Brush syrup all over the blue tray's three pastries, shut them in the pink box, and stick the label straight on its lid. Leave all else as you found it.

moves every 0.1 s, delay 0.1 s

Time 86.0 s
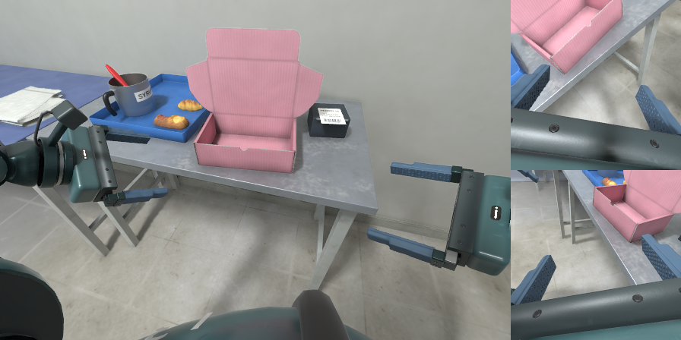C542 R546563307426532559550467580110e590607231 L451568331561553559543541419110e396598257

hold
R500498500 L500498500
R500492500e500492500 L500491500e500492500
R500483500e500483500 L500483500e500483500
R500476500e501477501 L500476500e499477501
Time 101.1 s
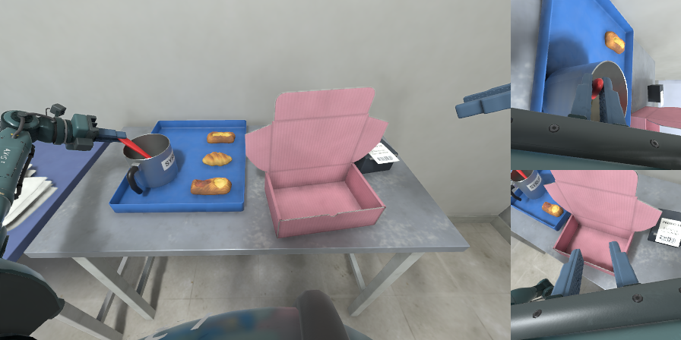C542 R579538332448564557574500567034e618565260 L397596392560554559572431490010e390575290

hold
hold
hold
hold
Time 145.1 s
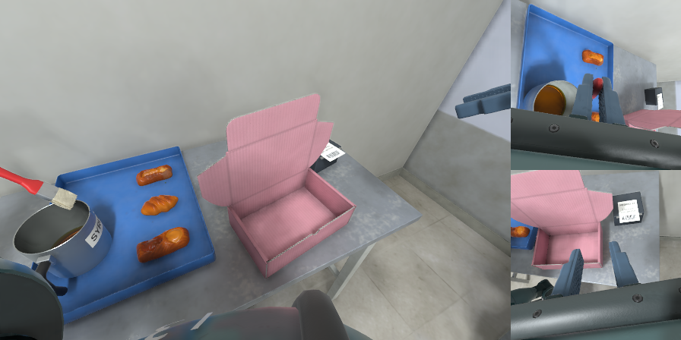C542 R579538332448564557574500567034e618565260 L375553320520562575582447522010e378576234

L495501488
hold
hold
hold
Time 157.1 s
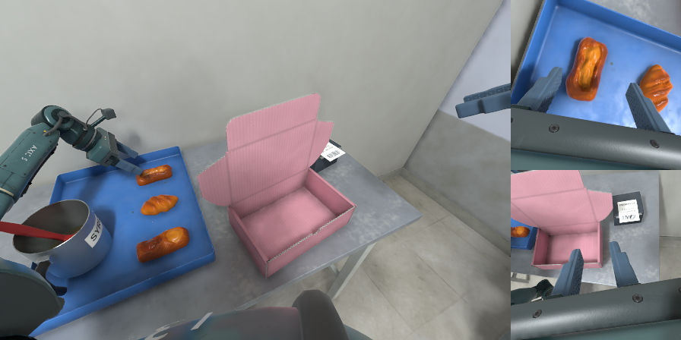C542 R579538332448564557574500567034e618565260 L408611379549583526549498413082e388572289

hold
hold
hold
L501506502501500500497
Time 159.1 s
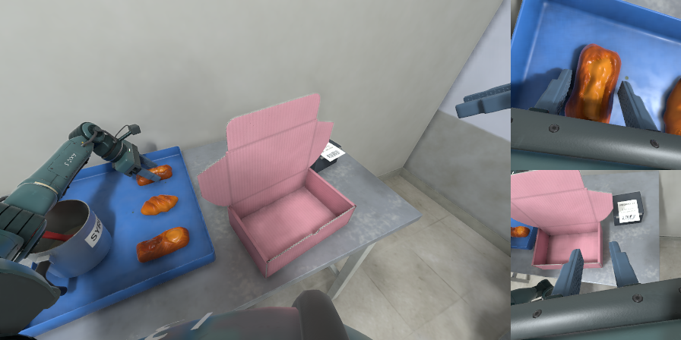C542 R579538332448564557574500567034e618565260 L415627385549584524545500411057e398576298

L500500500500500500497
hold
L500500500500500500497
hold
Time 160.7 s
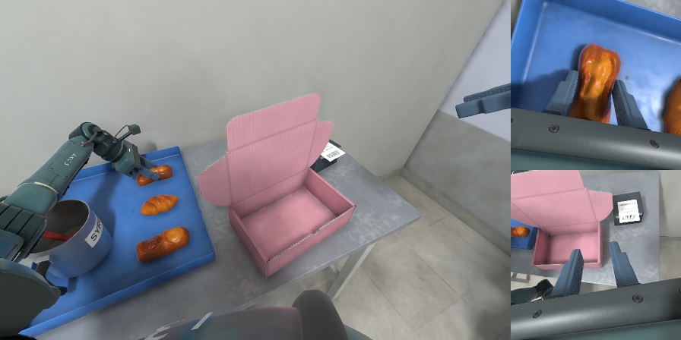C542 R579538332448564557574500567034e618565260 L415627385549584524545500411042e398576298

L500484499
L502474497
L505468492
L512468482
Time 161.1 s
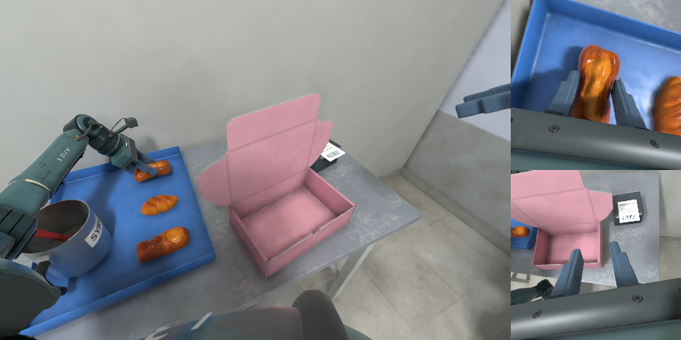C542 R579538332448564557574500567034e618565260 L415619384549584524545500411042e396575297

L517471473e480501475
L522476466
L522480465
L518486472
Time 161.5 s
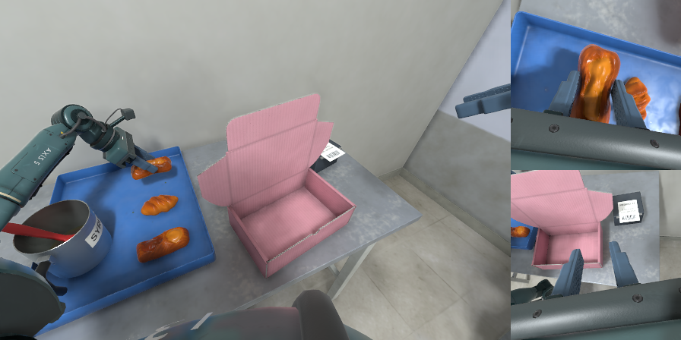C542 R579538332448564557574500567034e618565260 L423608373548584525545500411042e388575287

L512490482
L506495491
hold
hold
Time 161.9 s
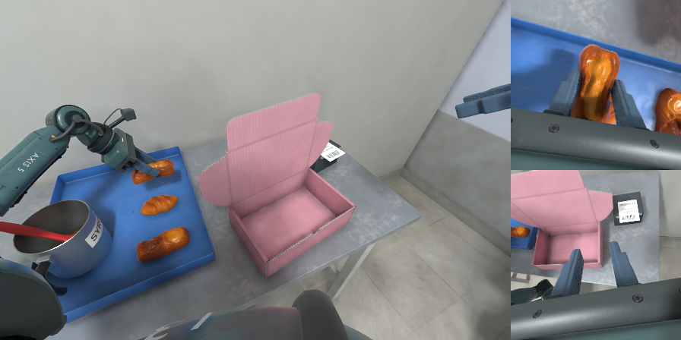C542 R579538332448564557574500567034e618565260 L427605366548584525545500411042e383573281

hold
hold
hold
hold
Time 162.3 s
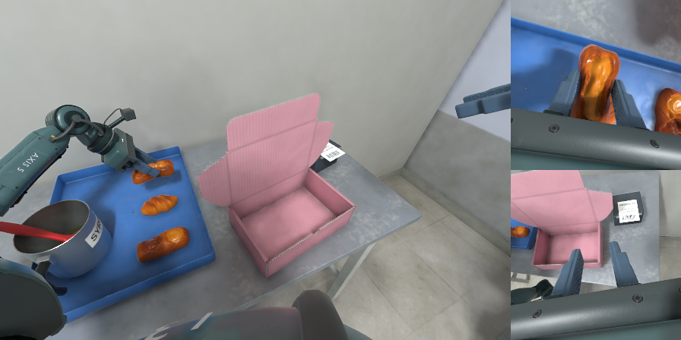C542 R579538332448564557574500567034e618565260 L427605366548584525545500411042e383573281

B499499501
B494494504
B485485508
B477477513
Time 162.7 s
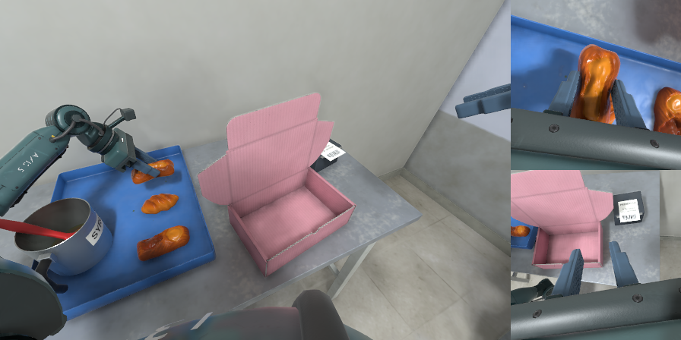C542 R579538332449564557574500567034e618565260 L427605366549584524545500411042e383573282

B472472516
B471470517
B474473515
B480479511
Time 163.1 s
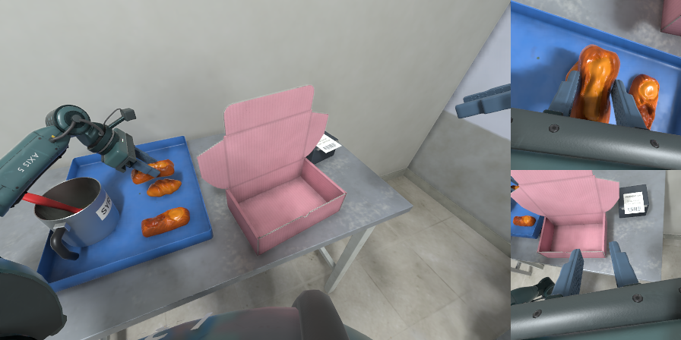C542 R579538332448564557574500567034e617565261 L427605366548584525545500411042e383573284

B489488507
L500501501500500500497
L500501502500500500496
L499501501
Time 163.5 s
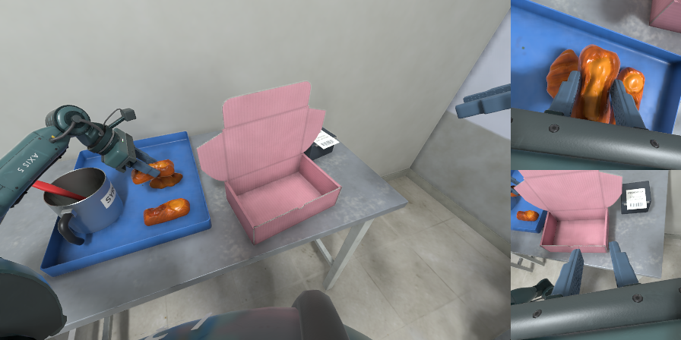C542 R579538332448564557574500567034e618565260 L427604366548584525545500411038e383573281

hold
hold
hold
hold
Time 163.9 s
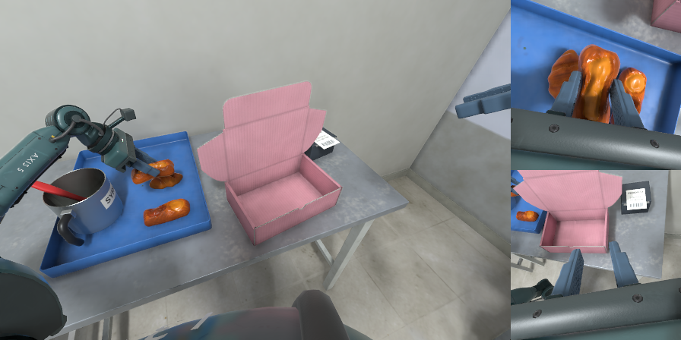C542 R579538332448564557574500567034e618565260 L427604366548584525545500411038e383573281

hold
hold
L505496492499498500500
L511492483499496501500
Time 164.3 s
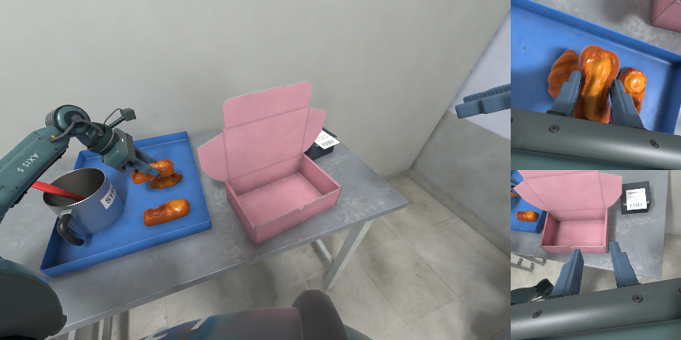C542 R579538332448564557574500567034e618565260 L427604366548584525545500411038e383573281

L519486471498494502500
L525482463498492502500
L528481458497491502500
L529481457497490502500e490488487
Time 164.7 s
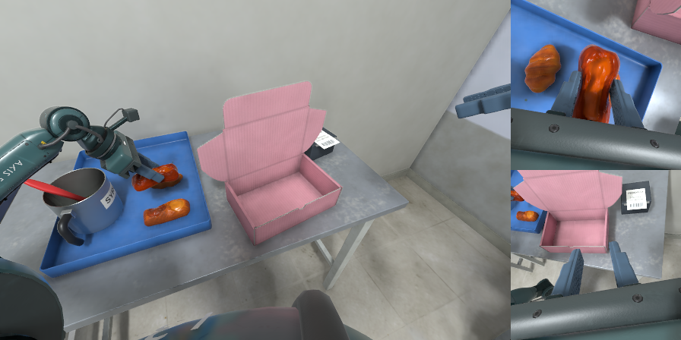C542 R579538332448564557574500567034e618565260 L436598354543586528554500416038e378569275

L532482459496489502500
L536484463496488502500
L542488471497486502500e514511523
L547493481498484501500e530527537
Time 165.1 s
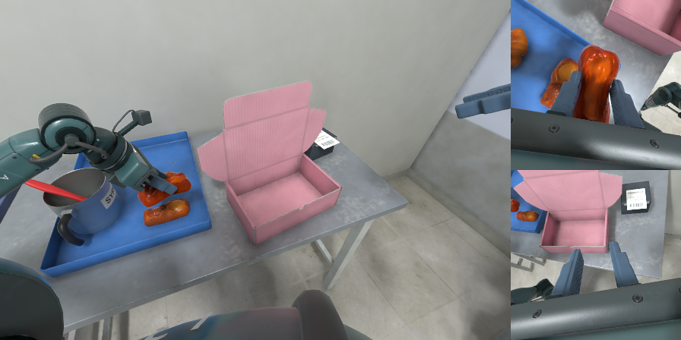C542 R579538332448564557574500567034e618565260 L450591338535589531568499426038e376565273

L552499493499483501500e546536547
L553503504499483501500e557534549
L553506511500483500500e559523546
L551509516500483500500e552506543
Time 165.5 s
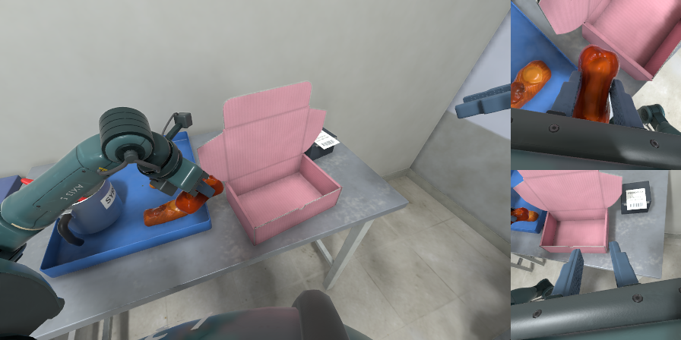C542 R579538332449564557574500567034e618565260 L471591336525589537584500445038e393578291

L550510519500483500500e547492541
L550509521501483500500e546484538
L548509523501483500500e546482533
L547510525501482500500e547478530
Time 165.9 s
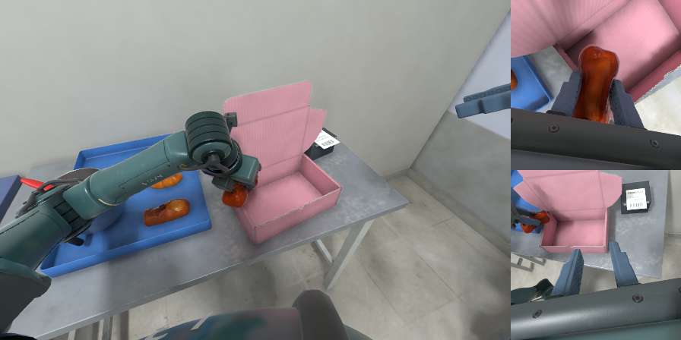C542 R579538332449564557574500567034e618565260 L492595344514589544595502467038e414577308

L545510527500482499500e547474526
L544509528501482499500e549477520
L544509529501482499500e552478515
L544509530501481498500e555484508
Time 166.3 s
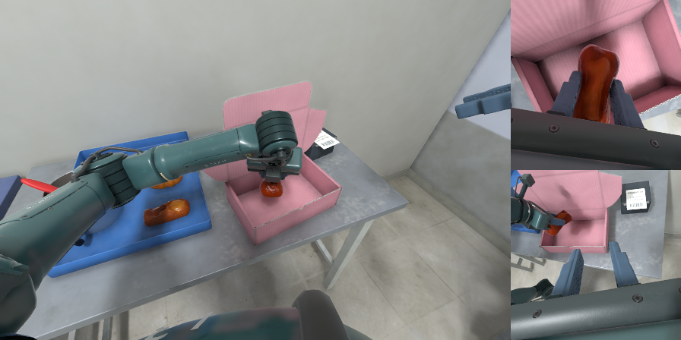C542 R579538332449564557574500567034e618565260 L511598356501588548600502493038e435567319

L543509531501481498500
L542510530500482498500
L534508523500486499500
L523506516500490499500
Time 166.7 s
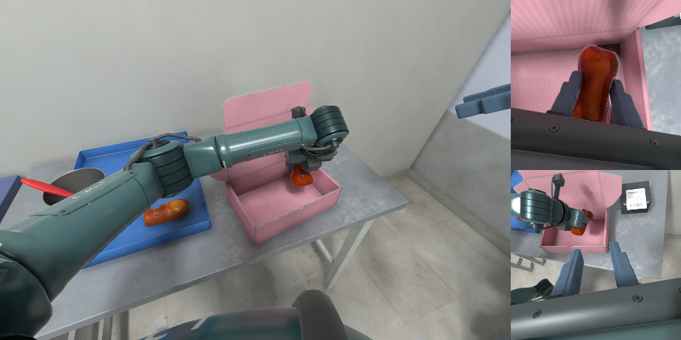C542 R579538332449564557574500567034e618565260 L529602370488587549598501521038e465560320

L511504508500495499500
L503503503
L500502501500500499500
L500501500
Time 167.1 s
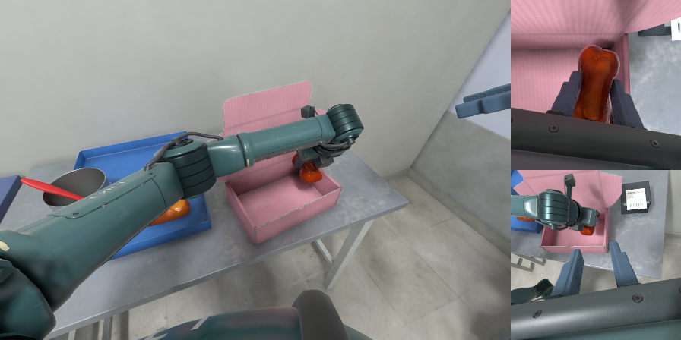C542 R579538332448564557574500567034e618565260 L532602372487587548597500526038e470559318

hold
L500502500
L499509500
L498517501
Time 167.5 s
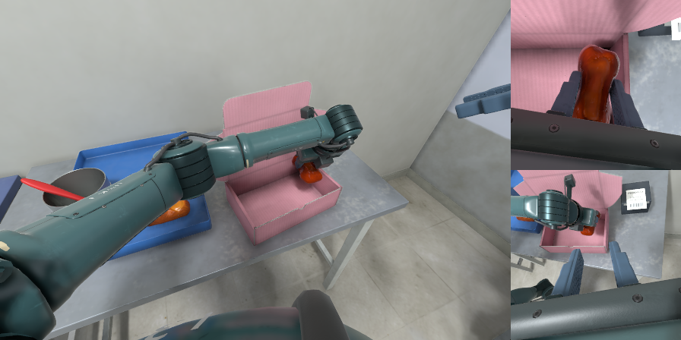C542 R579538332448564557574500567034e618565260 L532604372487587548597500526038e470560318

L496527502
L496534502
L496534502e499507498
L498528501
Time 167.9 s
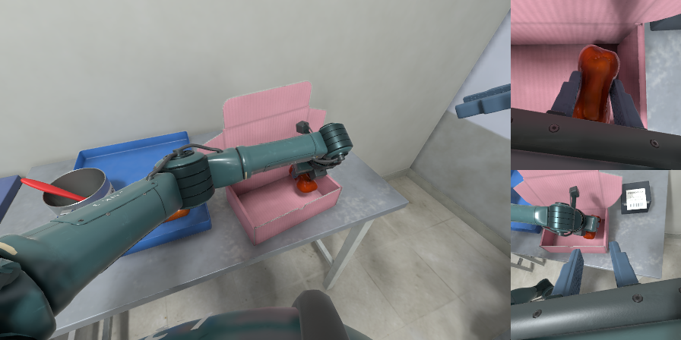C542 R579538332448564557574500567034e618565260 L531615372487587548597500526038e469564317

L498522501
L499519500
L500515500
L501513500500500500520
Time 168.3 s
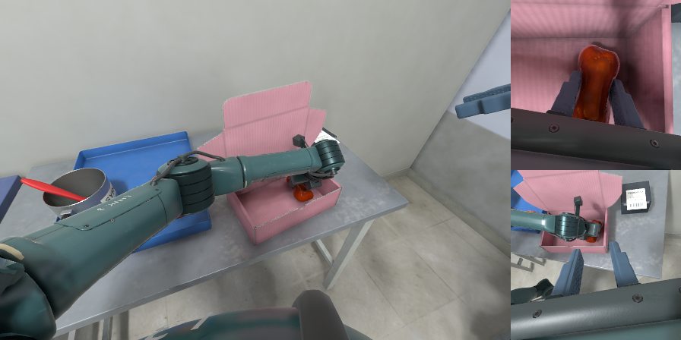C542 R579538332448564557574500567034e618565260 L530625373487587548597500526038e470567315

L500508499
hold
hold
hold
